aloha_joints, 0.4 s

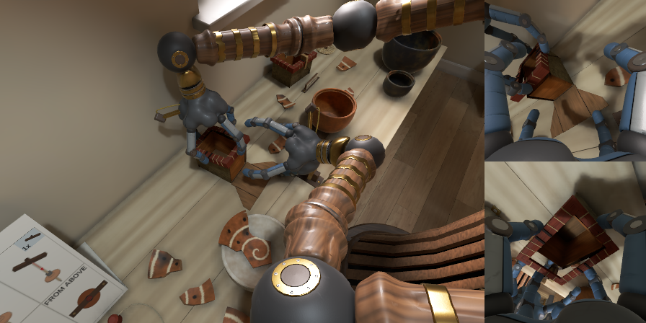R joints 17 60 -64 61 63 -104 143, 759 -91 113, -25 6 -97, -27 -96 1, 110, tips 0 -63 178, 78 4 178, -1 67 178, -79 4 179. L joints 13 71 -124 112 -2 -84 -158, 624 -123 98, 83 -22 -52, -26 -97 0, 170, tips 0 95 179, 95 0 179, 0 -95 179, -99 0 178. Torso joints 411. Base. Camera 546 334 720, 17 -53 -83, -96 -29 -2
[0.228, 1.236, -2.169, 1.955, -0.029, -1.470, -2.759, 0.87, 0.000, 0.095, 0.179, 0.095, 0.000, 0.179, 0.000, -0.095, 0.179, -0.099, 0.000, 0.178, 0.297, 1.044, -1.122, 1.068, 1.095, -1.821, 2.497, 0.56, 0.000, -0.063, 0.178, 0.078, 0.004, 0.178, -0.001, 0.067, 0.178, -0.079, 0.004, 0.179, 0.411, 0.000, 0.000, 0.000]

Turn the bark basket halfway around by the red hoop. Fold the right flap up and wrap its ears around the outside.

[0.233, 1.233, -2.189, 1.974, -0.108, -1.512, -2.724, 0.87, 0.000, 0.095, 0.179, 0.094, 0.000, 0.179, 0.000, -0.095, 0.179, -0.092, -0.001, 0.180, 0.291, 1.042, -1.116, 1.043, 1.110, -1.821, 2.481, 0.48, 0.000, -0.047, 0.176, 0.034, 0.012, 0.170, 0.000, 0.020, 0.163, -0.032, 0.013, 0.169, 0.411, 0.000, 0.000, 0.000]
